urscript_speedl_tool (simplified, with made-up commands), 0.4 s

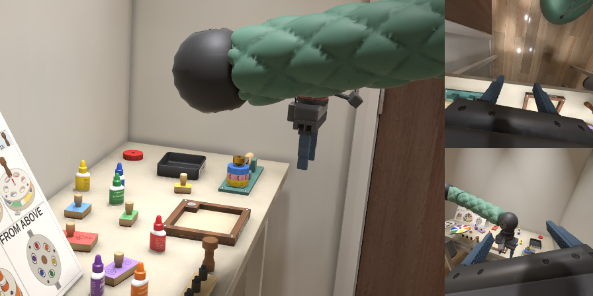R 389 172 1496, -100 7 -4, -6 -37 93, 110. L 204 450 1451, 0 100 0, -31 0 -95, 60. Base. Camera 580, 2 29 96, 100 -7 0

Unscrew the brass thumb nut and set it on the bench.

right: speedl(in_tool([0.000, 0.000, 0.000, 0.00, 0.00, 0.00]), a=5)
right: rq_move(0)
left: speedl(in_tool([0.000, 0.000, 0.000, 0.00, 0.00, 0.00]), a=5)
left: rq_move(115)
set_base([0.054, -0.003, 0.000])
